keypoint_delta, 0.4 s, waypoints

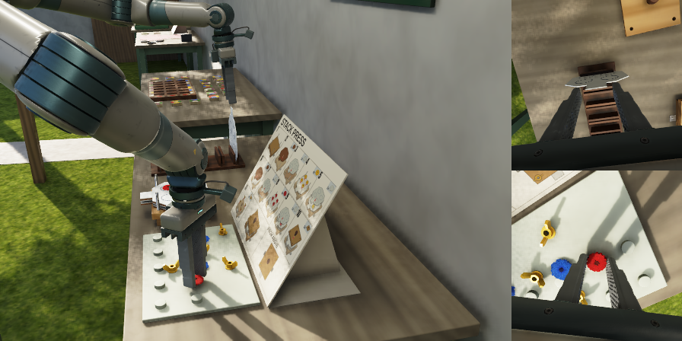R -138 567 838, 0 100 0, -43 0 -90, 33. L -90 368 1557, 8 100 2, 21 0 -98, 52. Base. Camera 596, -1 37 93, 100 2 0

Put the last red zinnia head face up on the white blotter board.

R498482505498500496501500504 L500500500 B500500500
